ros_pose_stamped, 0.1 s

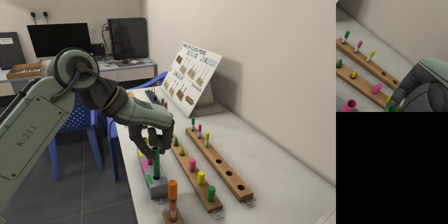R 369 389 135, 7 3 -100, 92 39 8, 4, tips 20 40 148, 21 72 150, 8 54 76, -13 51 67. Camera 435 -18 450, -7 89 -45, 100 7 -2
pose: {position: {x: 0.3688, y: 0.3889, z: 0.1347}, orientation: {x: 0.552, y: 0.833, z: 0.033, w: 0.022}}
gripper: {position: 0.0038}
thumb: {thumb_x: 0.0197, thumb_y: 0.0403, thumb_z: 0.1482}
index: {index_x: 0.0212, index_y: 0.0723, index_z: 0.1495}
middle: {middle_x: 0.0082, middle_y: 0.0541, middle_z: 0.0760}
ring: {ring_x: -0.0135, ring_y: 0.0507, ring_z: 0.0673}

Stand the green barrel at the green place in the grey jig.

pose: {position: {x: 0.3678, y: 0.3888, z: 0.1316}, orientation: {x: 0.552, y: 0.833, z: 0.033, w: 0.021}}
gripper: {position: 0.0000}
thumb: {thumb_x: 0.0198, thumb_y: 0.0481, thumb_z: 0.1459}
index: {index_x: 0.0221, index_y: 0.0644, index_z: 0.1472}
middle: {middle_x: 0.0082, middle_y: 0.0541, middle_z: 0.0759}
ring: {ring_x: -0.0134, ring_y: 0.0504, ring_z: 0.0678}
